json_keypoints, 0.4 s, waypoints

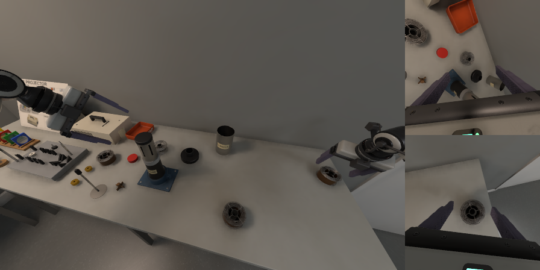R 557 -509 74, 35 -18 -92, -47 -89 -1, 104. L 527 391 235, 47 -43 -77, 68 -37 63, 127. Base. Head 7 41. Camera 154 10 554, 75 9 -66, 12 -99 0
{"right": {"points": [514.8, -487.8, 184.3, 585.4, -453.9, 74.2, 527.7, -563.7, 73.3]}, "left": {"points": [470.2, 442.5, 327.5, 577.2, 363.8, 280.9, 476.6, 418.8, 188.9]}, "base": [0.0, 0.0, 0.000], "head": [0.116, 0.722]}

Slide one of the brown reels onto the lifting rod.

{"right": {"points": [510.8, -487.2, 181.1, 581.9, -454.6, 71.0, 523.2, -563.8, 70.6]}, "left": {"points": [522.5, 440.7, 310.8, 608.0, 373.5, 229.4, 520.3, 447.7, 175.2]}, "base": [-0.1, 0.0, 0.000]}
